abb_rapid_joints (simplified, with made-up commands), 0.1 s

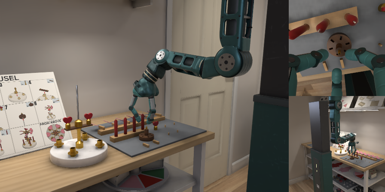R joints -8 -8 105 28 -68 135, 376 89 891, -1 1 -100, -66 -75 -1, 34, tips 0 -25 152, 22 13 152, -22 13 152. Torso joints 832. Base. Camera -368 689 1162, 77 -61 -18, -62 -78 0
MoveAbsJ [-7.5,-7.8,104.9,28.1,-67.5,135.0], v10, fine, tool0;
g_MoveTo 33.5;
Set_thumb [0.0,-25.1,152.1];
Set_index [21.7,12.5,152.5];
Set_middle [-21.7,12.5,152.1];
Set_torso [832.2];
Set_base [0.0,0.0,0.0];

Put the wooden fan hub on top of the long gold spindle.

MoveAbsJ [-7.4,-8.2,104.1,27.5,-66.3,134.6], v80, fine, tool0;
g_MoveTo 33.1;
Set_thumb [0.0,-25.2,152.1];
Set_index [21.6,12.9,152.4];
Set_middle [-21.8,12.4,152.0];
Set_base [-0.1,0.0,0.0];
